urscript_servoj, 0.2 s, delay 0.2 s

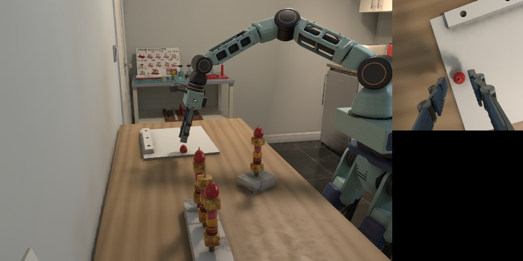R joints 50 62 51 77 -52 49 9, 658 -221 85, 26 0 -97, -1 -100 0, 43. Torso joints 405. Base. Camera 793 1010 504, -14 -94 -31, -99 15 -1
servoj([0.8723, 1.0821, 0.8826, 1.3451, -0.9072, 0.8548, 0.1609])
rq_move(175)
set_torso([0.405])
set_base([0.000, 0.000, 0.0000])

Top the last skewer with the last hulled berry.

servoj([0.8606, 1.1065, 0.8535, 1.3515, -0.9232, 0.8159, 0.1735])
